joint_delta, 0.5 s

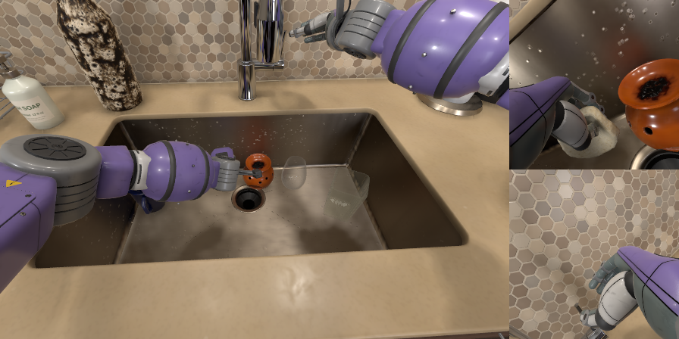R joints 120 34 -91 75 31 -34 141, 787 -111 437, 61 70 -37, 75 -66 0, 35, tips 15 22 124, 21 72 125, 4 72 125, -12 72 122. L joints 101 17 -114 69 19 -56 109, 660 85 68, 25 4 -97, -95 -20 -26, 0, tips 16 -50 118, 31 -56 123, 4 -62 126, -13 -59 123. Torso joints 395. Base. Head 0 48. Camera 177 0 613, 67 0 -74, 0 -100 0

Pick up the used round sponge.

R500500500500500500500501t500499500i500500500m500500500 L557600456755272414582500t504478487i489519491m500515494r500505499 B500500500 E500500
